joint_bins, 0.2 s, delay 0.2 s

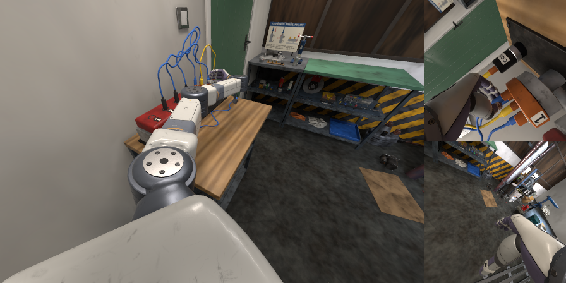R joints 76 34 -61 109 51 -98 61, 574 -116 138, 0 0 -100, 100 0 0, 96, tips 15 -12 123, 21 106 124, 4 106 125, -13 107 122, -28 104 102. L joints 79 64 -82 43 5 -80 2, 452 858 166, -74 66 -9, -67 -74 10, 11, tips 15 -34 124, 21 -61 127, 6 -60 127, -12 -55 121, -29 -55 109. Torso joints 566. Base. Head 64 43. Camera 87 75 482, 32 65 -69, 90 -44 0

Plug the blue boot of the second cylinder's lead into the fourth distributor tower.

128 128 128 128 128 128 128 255 128 128 128 128 128 128 128 128 128 128 128 128 128 128 128 128 128 128 129 128 127 128 104 128 129 128 128 127 127 127 127 127 128 125 128 128 125 128 128 128 128 128 128 128
